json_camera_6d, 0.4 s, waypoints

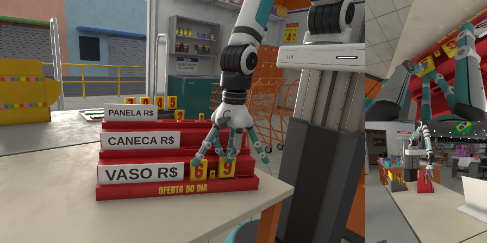R 121 95 600, -5 96 27, -20 -28 94, 7, tips 0 -12 145, 99 -32 141, 6 10 146, -6 9 146, -95 -31 143. Base. Camera 338, 6 -96 -26
{"arm": {"position": [0.121, 0.095, 0.600], "rotation": [-0.979, 0.006, -0.202, -0.196, -0.276, 0.941], "gripper": 0.007, "thumb": [0.000, -0.012, 0.145], "index": [0.099, -0.032, 0.141], "middle": [0.006, 0.010, 0.146], "ring": [-0.006, 0.009, 0.146], "little": [-0.095, -0.031, 0.143]}, "base": [0.000, 0.000, 0.000]}

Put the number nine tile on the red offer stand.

{"arm": {"position": [0.120, 0.098, 0.600], "rotation": [-0.979, 0.005, -0.203, -0.196, -0.276, 0.941], "gripper": 0.010, "thumb": [0.000, 0.013, 0.127], "index": [0.100, -0.033, 0.140], "middle": [-0.005, -0.012, 0.129], "ring": [0.005, -0.012, 0.129], "little": [-0.100, -0.032, 0.140]}, "base": [0.000, 0.000, 0.000]}
